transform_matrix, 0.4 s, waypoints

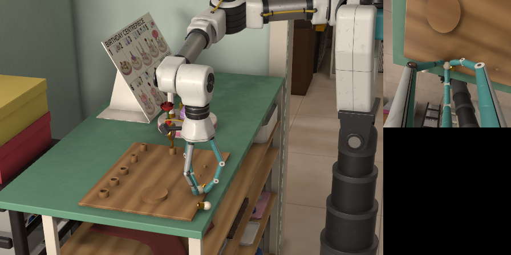R 353 283 24, 0 -1 -100, -14 -99 1, 17, tips 0 -14 199, 12 7 199, -14 8 199. Camera -169 1614 813, 34 -85 -40, -93 -37 -2
matrix: 0.990 -0.142 -0.002 0.353 -0.142 -0.990 -0.012 0.283 -0.001 0.012 -1.000 0.024; gripper: 0.017; thumb: 0.000 -0.014 0.199; index: 0.012 0.007 0.199; middle: -0.014 0.008 0.199

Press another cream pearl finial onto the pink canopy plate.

matrix: 0.988 -0.150 0.037 0.397 -0.153 -0.982 0.106 0.165 0.021 -0.110 -0.994 0.111; gripper: 0.002; thumb: 0.000 -0.004 0.195; index: -0.001 -0.001 0.193; middle: 0.000 0.000 0.193
